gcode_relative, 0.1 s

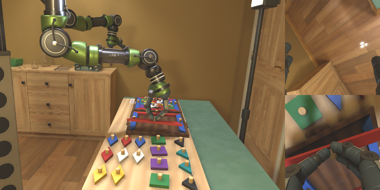R 373 -429 88, -5 11 -99, -36 92 12, 3, tips 0 -12 145, 12 5 145, -12 12 147. L 727 220 255, 48 0 -88, -88 0 -48, 126, tips 0 75 145, 12 -74 147, -12 -74 147. Base. Camera -350 -1049 427, 70 67 -25, 70 -71 4

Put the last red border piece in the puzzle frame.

T1 G91 G1 X1.3 Y-3.5 Z-4.3 A0.4 B-0.2 C1.8 S0.0
